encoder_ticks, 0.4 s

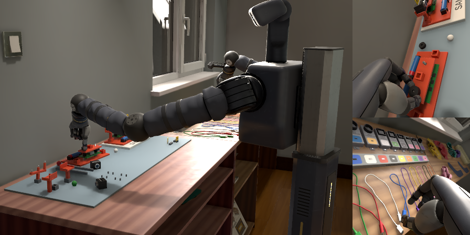R joints 64 66 -45 93 47 -92 49, 572 -498 211, -4 -8 -100, 81 -59 1, 13, tips 15 27 124, 15 66 126, 7 44 74, -10 40 66, -22 39 60. L joints 63 28 -38 48 65 -68 -33, 728 279 73, 0 0 -100, -81 59 0, 8, tips 16 -31 125, 15 -64 125, 7 -45 63, -10 -42 56, -22 -41 51. Torso joints 608. Base. Camera -586 1343 551, 61 -77 -21, -78 -62 2
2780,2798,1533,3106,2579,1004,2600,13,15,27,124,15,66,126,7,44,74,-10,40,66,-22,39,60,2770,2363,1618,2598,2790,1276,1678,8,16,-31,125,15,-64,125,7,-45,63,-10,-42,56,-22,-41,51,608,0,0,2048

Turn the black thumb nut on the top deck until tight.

2777,2799,1532,3108,2579,1006,2602,12,15,27,124,15,66,126,6,44,74,-10,40,66,-21,39,60,2725,2368,1657,2709,2641,1269,1913,15,16,-25,124,15,-69,125,7,-44,65,-10,-42,57,-21,-41,51,609,0,0,2048
